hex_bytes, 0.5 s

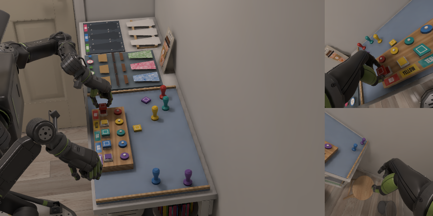R -211 1017 950, 0 100 0, 100 0 4, 27, tips 15 18 124, 15 76 126, 6 43 74, -10 40 66, -22 39 59. L -229 1166 1484, 0 100 0, -99 0 -17, 16, tips 15 -25 125, 15 -67 126, 7 -44 64, -10 -42 56, -22 -41 51. Base. Camera 2046, 1 62 78, 100 -1 0

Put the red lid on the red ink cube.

805801801800800800B9980080080080080080080080080080080080080080080088180A819800800800FD58008008008008008008007F67F48057EA7FA7FC7F37F4800800800
